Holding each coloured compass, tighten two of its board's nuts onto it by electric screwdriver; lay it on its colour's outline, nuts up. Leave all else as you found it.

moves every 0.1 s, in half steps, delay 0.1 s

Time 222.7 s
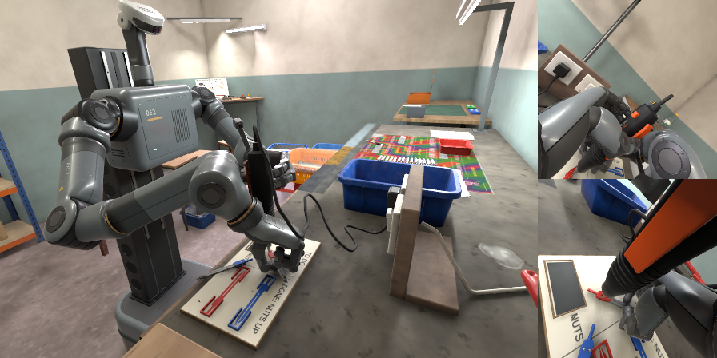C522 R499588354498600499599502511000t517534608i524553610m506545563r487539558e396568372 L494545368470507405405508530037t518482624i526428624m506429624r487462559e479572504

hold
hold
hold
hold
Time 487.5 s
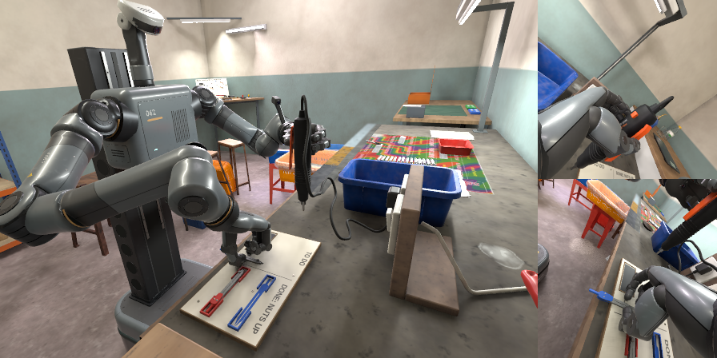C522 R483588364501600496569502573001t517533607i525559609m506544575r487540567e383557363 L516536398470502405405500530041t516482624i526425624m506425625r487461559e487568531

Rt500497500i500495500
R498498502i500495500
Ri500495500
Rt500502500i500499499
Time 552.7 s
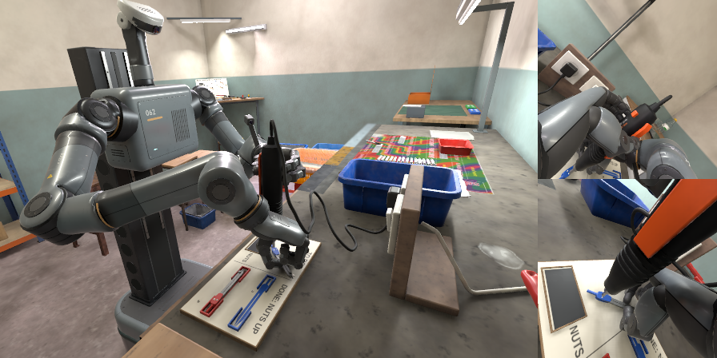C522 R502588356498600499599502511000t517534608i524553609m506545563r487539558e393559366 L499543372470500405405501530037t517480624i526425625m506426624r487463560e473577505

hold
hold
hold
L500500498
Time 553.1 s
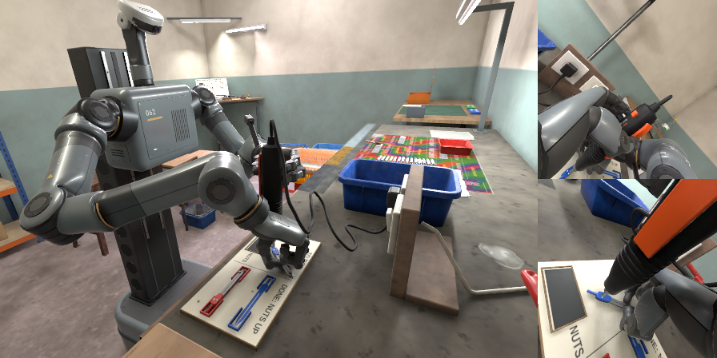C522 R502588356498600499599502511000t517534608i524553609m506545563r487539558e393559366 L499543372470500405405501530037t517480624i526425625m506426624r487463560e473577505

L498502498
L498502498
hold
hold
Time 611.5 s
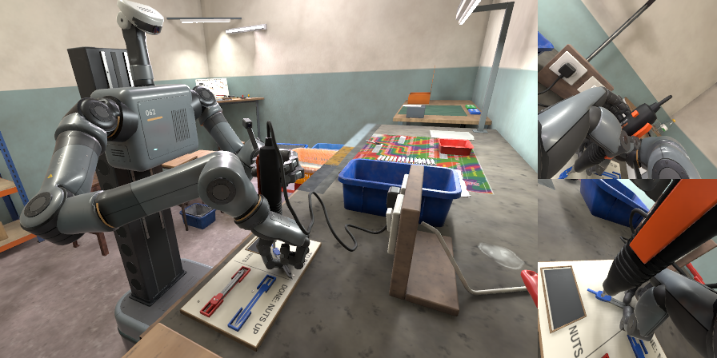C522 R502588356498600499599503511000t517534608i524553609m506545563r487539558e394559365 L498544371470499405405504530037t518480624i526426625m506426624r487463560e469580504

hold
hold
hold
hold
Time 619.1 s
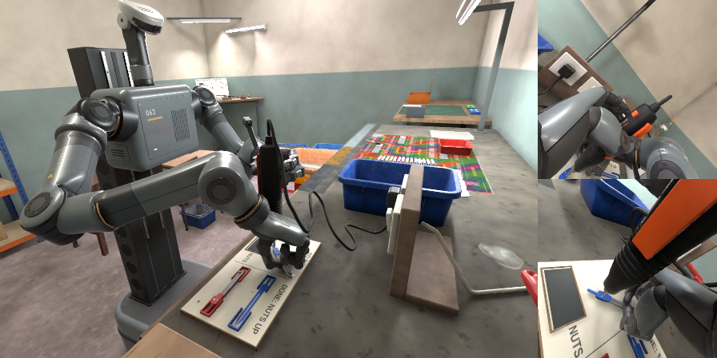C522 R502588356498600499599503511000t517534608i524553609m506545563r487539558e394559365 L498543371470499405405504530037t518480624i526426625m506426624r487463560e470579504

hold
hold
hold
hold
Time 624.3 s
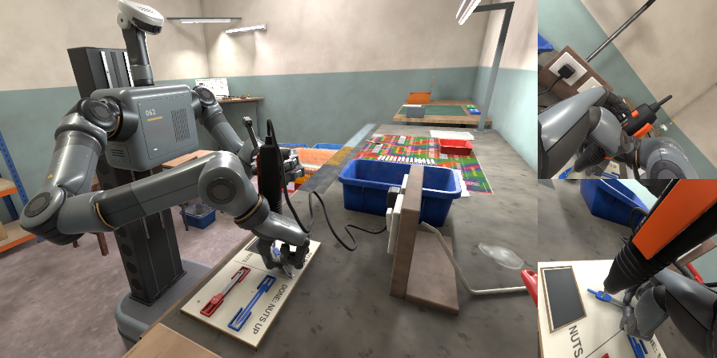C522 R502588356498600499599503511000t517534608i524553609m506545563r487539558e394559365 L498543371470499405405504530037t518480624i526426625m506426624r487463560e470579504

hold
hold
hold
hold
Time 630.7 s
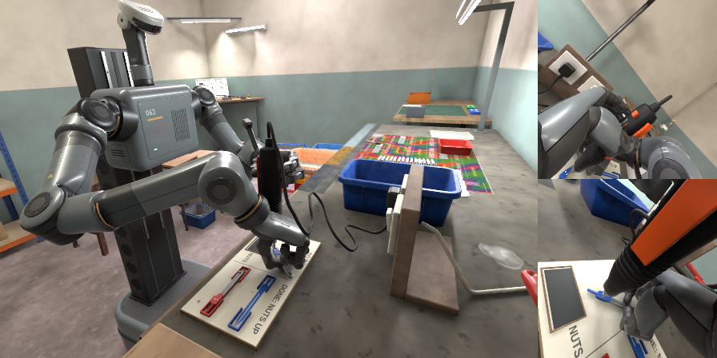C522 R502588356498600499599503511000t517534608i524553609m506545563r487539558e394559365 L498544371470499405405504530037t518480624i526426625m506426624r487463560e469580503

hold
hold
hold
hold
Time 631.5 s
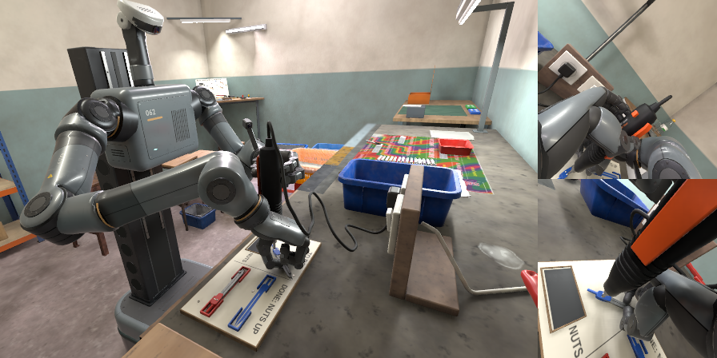C522 R502588356498600499599503511000t517534608i524553609m506545563r487539558e394559365 L498544371470499405405504530037t518480624i526426625m506426624r487463560e469580503

hold
hold
hold
hold
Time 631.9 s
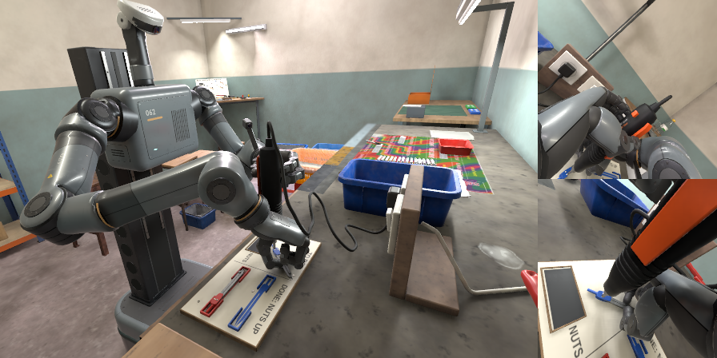C522 R502588356498600499599503511000t517534608i524553609m506545563r487539558e394559365 L498544371470499405405504530037t518480624i526426625m506426624r487463560e469580503

L500500500
L500502500
L500498500
hold
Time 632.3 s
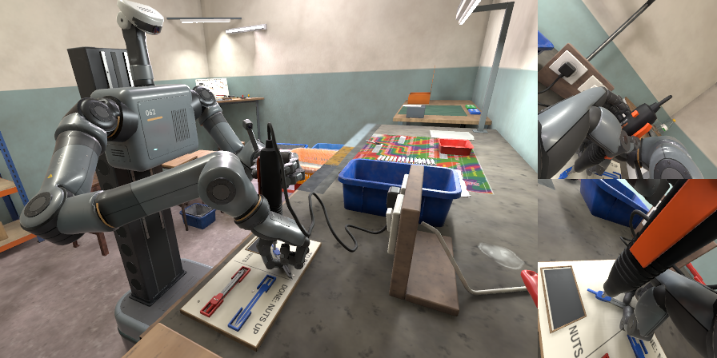C522 R502588356498600499599503511000t517534608i524553609m506545563r487539558e394559365 L499545371470499405405504530037t518480624i526426625m506426624r487463560e469580503

hold
hold
hold
hold
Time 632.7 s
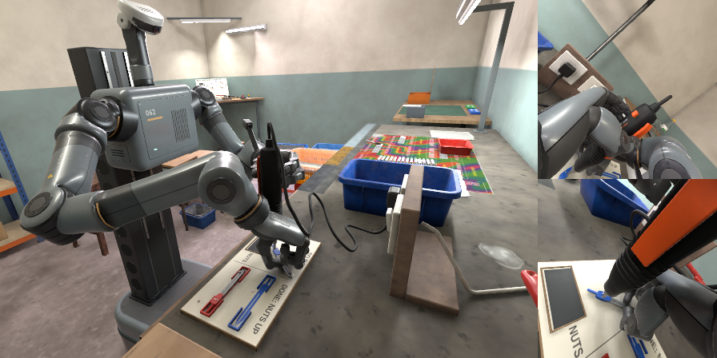C522 R502588356498600499599503511000t517534608i524553609m506545563r487539558e394559365 L498544371470499405405504530037t518480624i526426625m506426624r487463560e469580503

hold
hold
hold
hold
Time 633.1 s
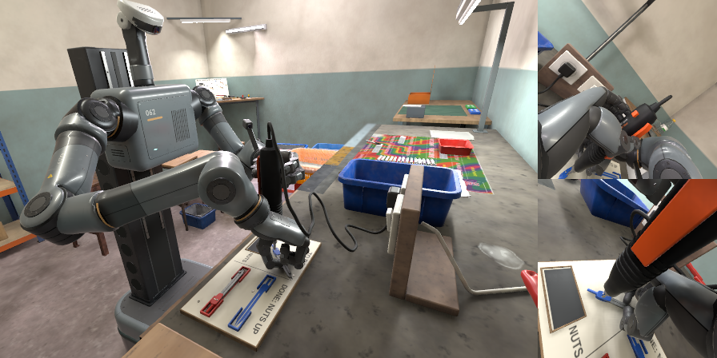C522 R502588356498600499599503511000t517534608i524553609m506545563r487539558e394559365 L498544371470499405405504530037t518480624i526426625m506426624r487463560e469580503

hold
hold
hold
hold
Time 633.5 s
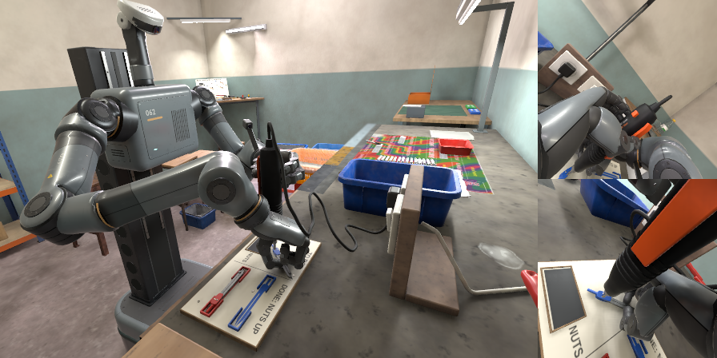C522 R502588356498600499599503511000t517534608i524553609m506545563r487539558e394559365 L499544371470499405405504530037t518480624i526426625m506426624r487463560e469580503

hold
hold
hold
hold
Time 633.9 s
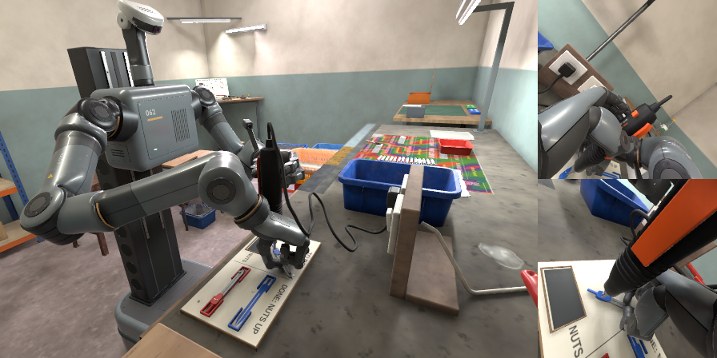C522 R502588356498600499599503511000t517534608i524553609m506545563r487539558e394559365 L499544371470499405405504530037t518480624i526426625m506426624r487463560e469580503

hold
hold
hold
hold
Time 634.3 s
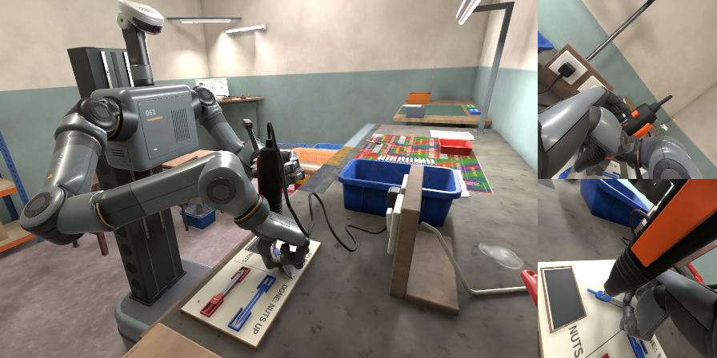C522 R502588356498600499599503511000t517534608i524553609m506545563r487539558e394559365 L498544371470499405405504530037t518480624i526426625m506426624r487463560e469580503

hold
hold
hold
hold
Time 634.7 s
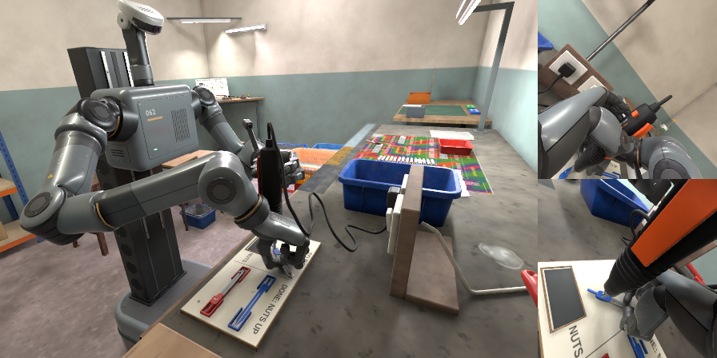C522 R502588356498600499599503511000t517534608i524553609m506545563r487539558e394559365 L498544371470499405405504530037t518480624i526426625m506426624r487463560e469580503

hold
L500498502
hold
hold
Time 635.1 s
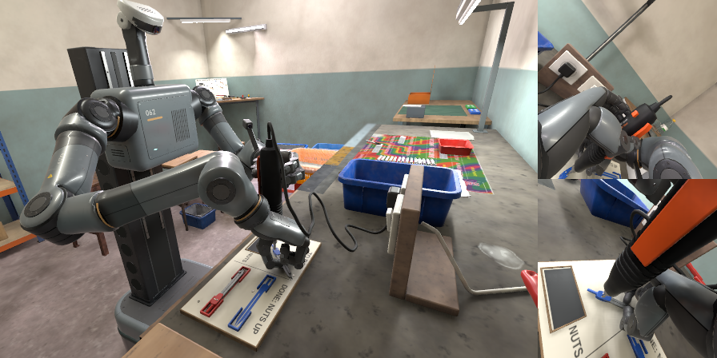C522 R502588356498600499599503511000t517534608i524553609m506545563r487539558e394559365 L499544371470499405405504530037t518480624i526426625m506426624r487463560e469580503

hold
L500498502
hold
hold
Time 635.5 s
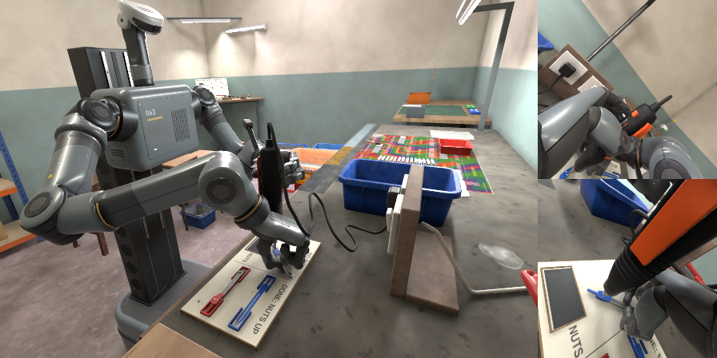C522 R502588356498600499599503511000t517534608i524553609m506545563r487539558e394559365 L499544371470499405405504530037t518480624i526426625m506426624r487463560e469580503

hold
hold
hold
hold
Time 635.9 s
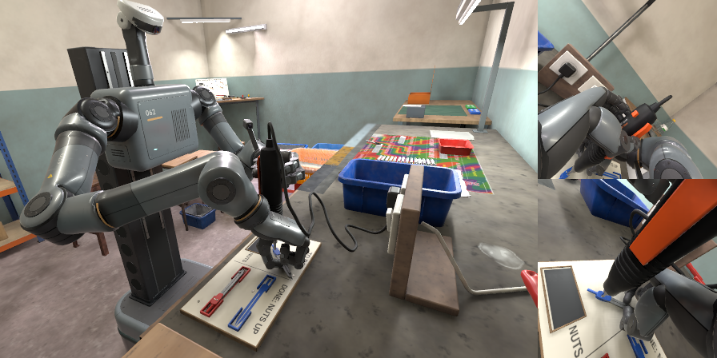C522 R502588356498600499599503511000t517534608i524553609m506545563r487539558e394559365 L499544371470499405405504530037t518480624i526426625m506426624r487463560e469580503

hold
hold
hold
hold
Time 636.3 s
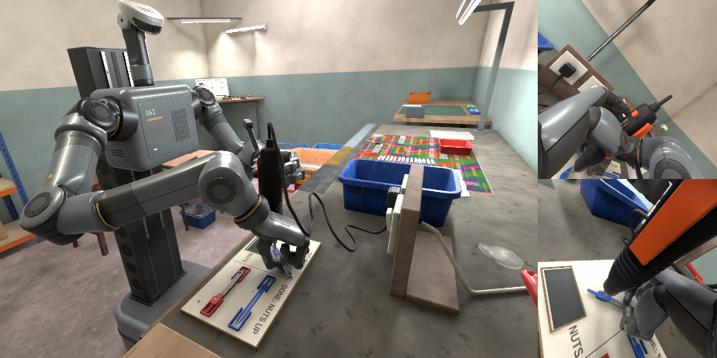C522 R502588356498600499599503511000t517534608i524553609m506545563r487539558e394559365 L499544371470499405405504530037t518480624i526426625m506426624r487463560e469580503

hold
hold
hold
hold
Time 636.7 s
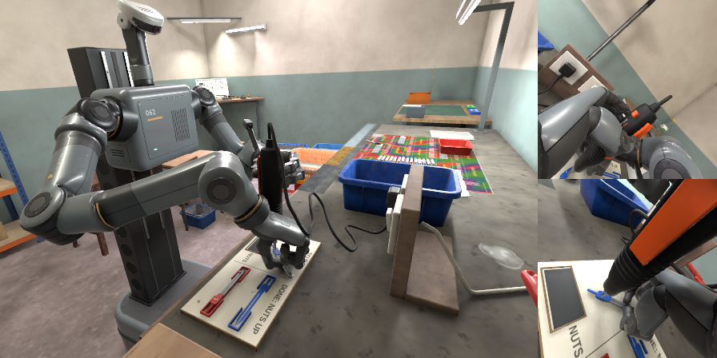C522 R502588356498600499599503511000t517534608i524553609m506545563r487539558e394559365 L499544371470499405405504530037t518480624i526426625m506426624r487463560e469580503

hold
hold
L500500502
hold
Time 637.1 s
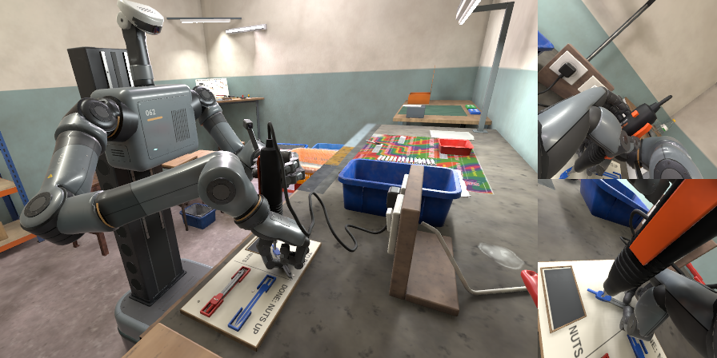C522 R502588356498600499599503511000t517534608i524553609m506545563r487539558e394559365 L499544371470499405405504530037t518480624i526426625m506426624r487463560e469580503

hold
hold
hold
hold
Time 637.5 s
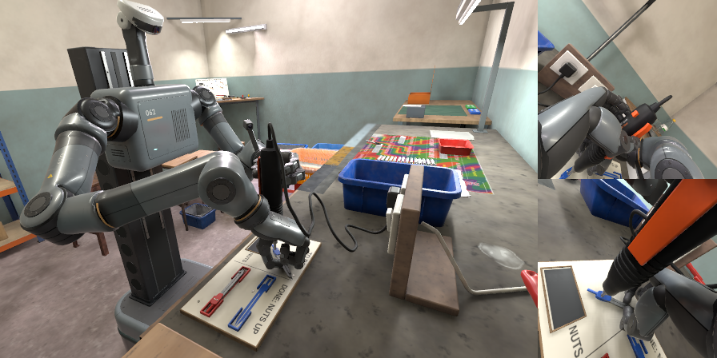C522 R502588356498600499599503511000t517534608i524553609m506545563r487539558e394559365 L499545371470499405405504530037t518480624i526426625m506426624r487463560e469580504

hold
hold
hold
hold
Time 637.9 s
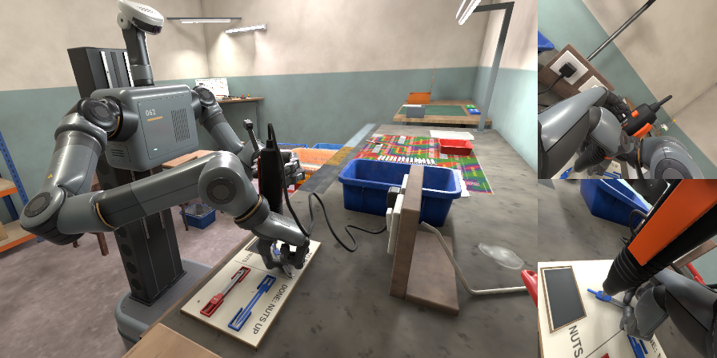C522 R502588356498600499599503511000t517534608i524553609m506545563r487539558e394559365 L499545371470499405405504530037t518480624i526426625m506426624r487463560e469580504

hold
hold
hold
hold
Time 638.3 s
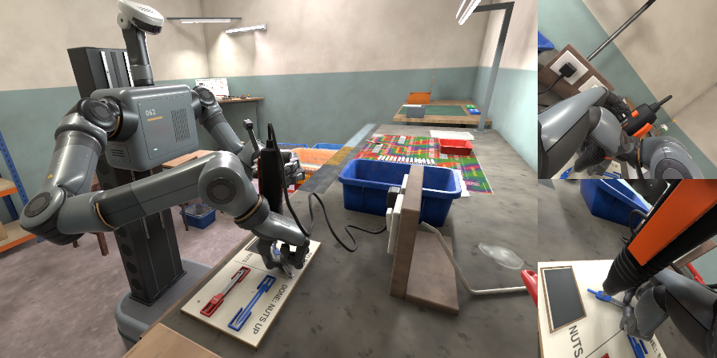C522 R502588356498600499599503511000t517534608i524553609m506545563r487539558e394559365 L499545371470499405405504530037t518480624i526426625m506426624r487463560e469580504

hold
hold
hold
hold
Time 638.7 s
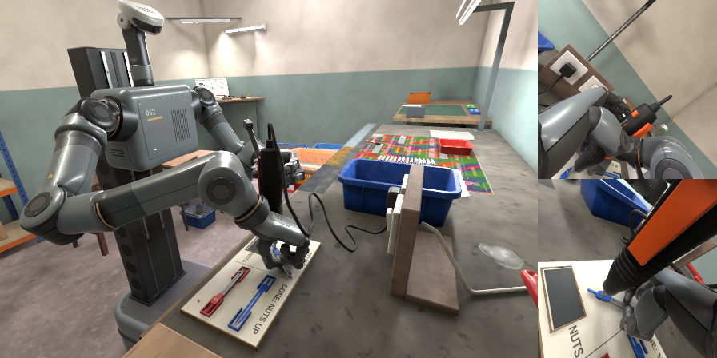C522 R502588356498600499599503511000t517534608i524553609m506545563r487539558e394559365 L499545371470499405405504530037t518480624i526426625m506426624r487463560e469580504

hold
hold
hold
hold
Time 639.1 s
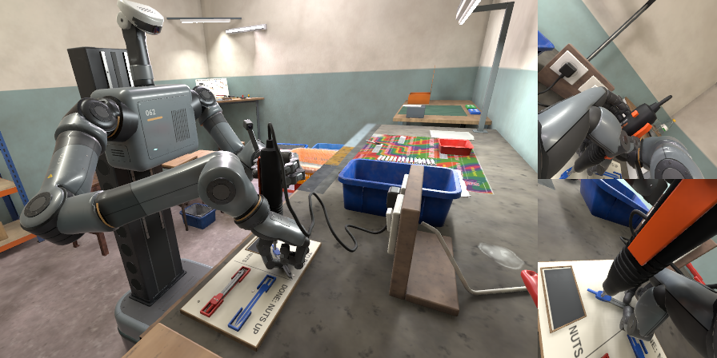C522 R502588356498600499599503511000t517534608i524553609m506545563r487539558e394559365 L499545371470499405405504530037t518480624i526426625m506426624r487463560e469580504

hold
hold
L498498500
hold
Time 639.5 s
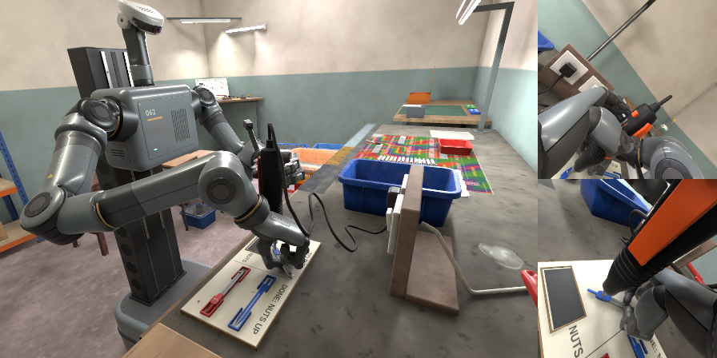C522 R502588356498600499599503511000t517534608i524553609m506545563r487539558e394559365 L499545371470499405405504530037t518480624i526426625m506426624r487463560e469580504

hold
hold
L498498500
hold
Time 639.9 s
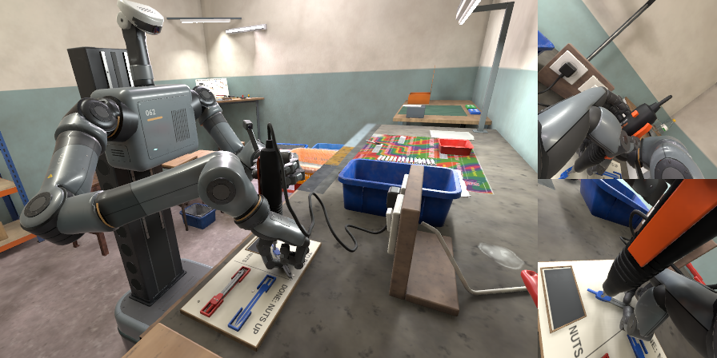C522 R502588356498600499599503511000t517534608i524553609m506545563r487539558e394559365 L499545371470499405405504530037t518480624i526426625m506426624r487463560e469580503

hold
L500496500
hold
hold
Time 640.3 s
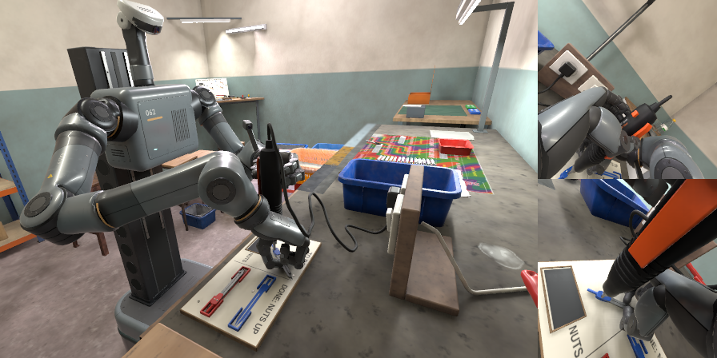C522 R502588356498600499599503511000t517534608i524553609m506545563r487539558e394559365 L498545371470499405405504530037t518480624i526426625m506426624r487463560e469580503

hold
hold
hold
hold
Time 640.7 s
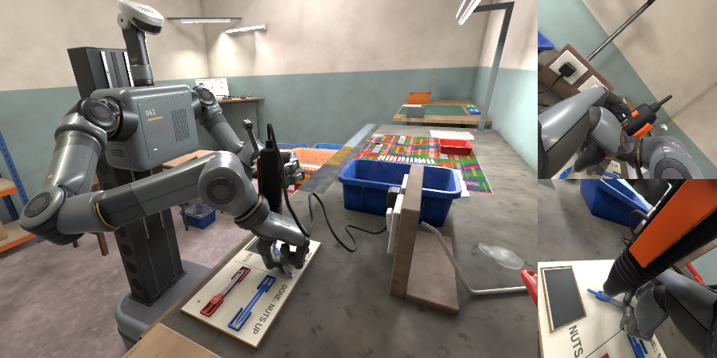C522 R502588356498600499599503511000t517534608i524553609m506545563r487539558e394559365 L498545371470499405405504530037t518480624i526426625m506426624r487463560e469580503

hold
hold
hold
hold
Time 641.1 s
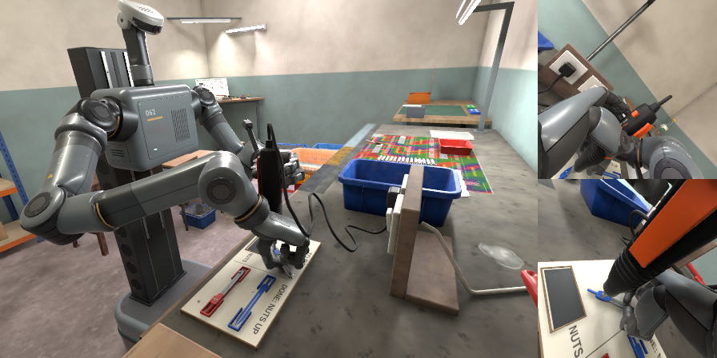C522 R502588356498600499599503511000t517534608i524553609m506545563r487539558e394559365 L498545371470499405405504530037t518480624i526426625m506426624r487463560e469580503

L498500502
hold
hold
hold
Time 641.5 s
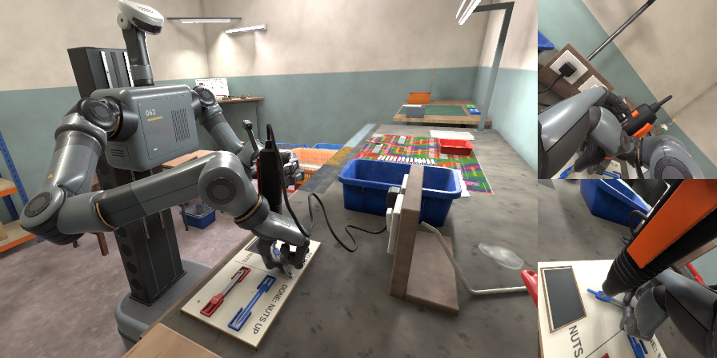C522 R502588356498600499599503511000t517534608i524553609m506545563r487539558e394559365 L498545371470499405405504530037t518480624i526426625m506426624r487463560e469580503

L500498500
hold
hold
hold
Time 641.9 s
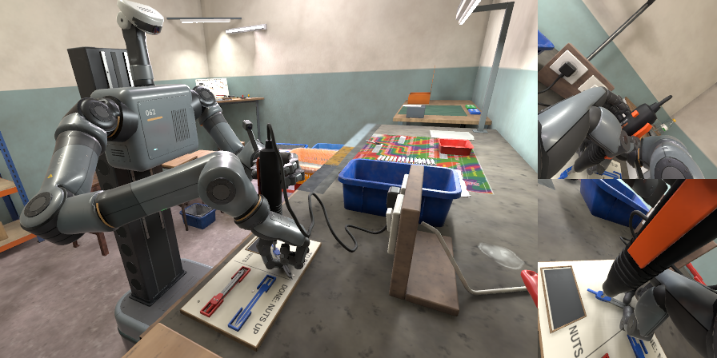C522 R502588356498600499599503511000t517534608i524553609m506545563r487539558e394559365 L498545371470499405405504530037t518480624i526426625m506426624r487463560e469580503

hold
hold
hold
hold
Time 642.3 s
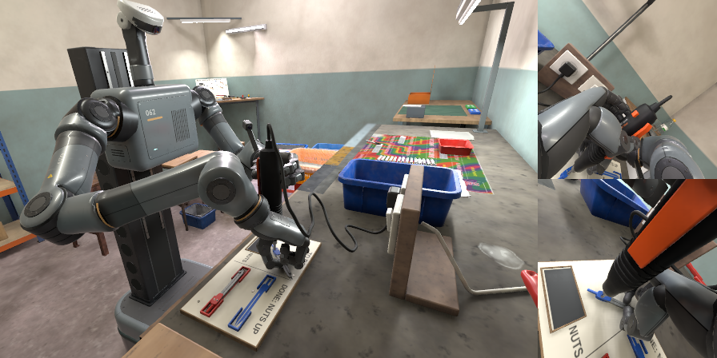C522 R502588356498600499599503511000t517534608i524553609m506545563r487539558e394559365 L498545371470499405405504530037t518480624i526426625m506426624r487463560e469580503

hold
hold
hold
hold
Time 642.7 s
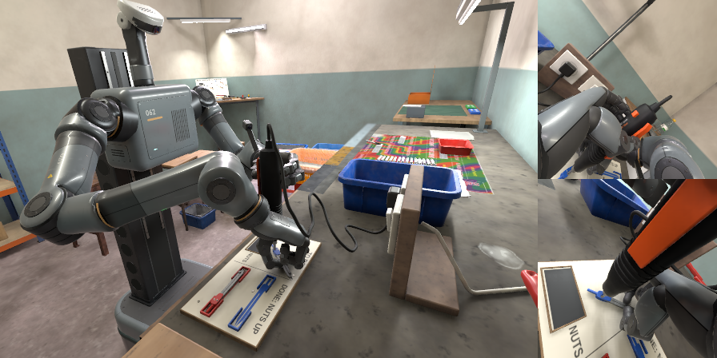C522 R502588356498600499599503511000t517534608i524553609m506545563r487539558e394559365 L498545371470499405405504530037t518480624i526426625m506426624r487463560e469580503

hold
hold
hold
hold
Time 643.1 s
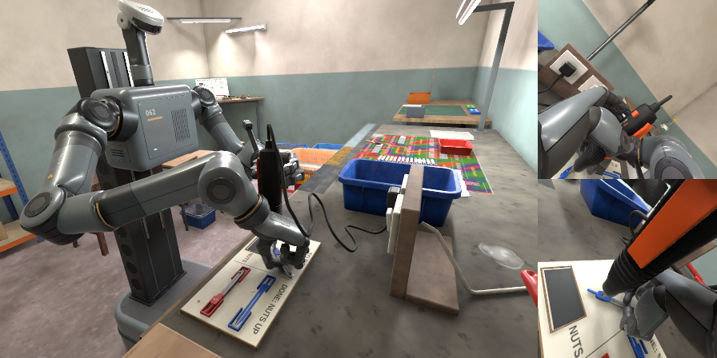C522 R502588356498600499599503511000t517534608i524553609m506545563r487539558e394559365 L498545371470499405405504530037t518480624i526426625m506426624r487463560e469580503

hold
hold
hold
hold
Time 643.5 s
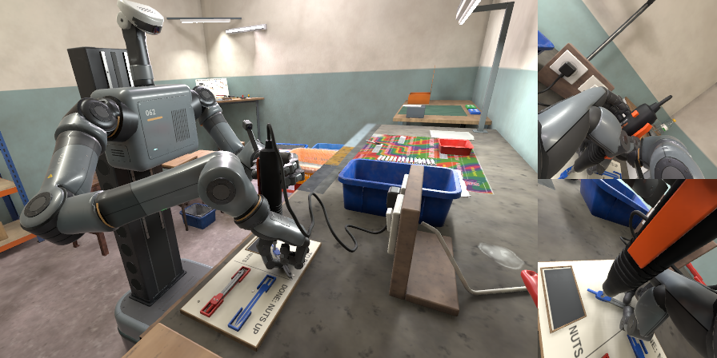C522 R502588356498600499599503511000t517534608i524553609m506545563r487539558e394559365 L498545371470499405405504530037t518480624i526426625m506426624r487463560e469580503

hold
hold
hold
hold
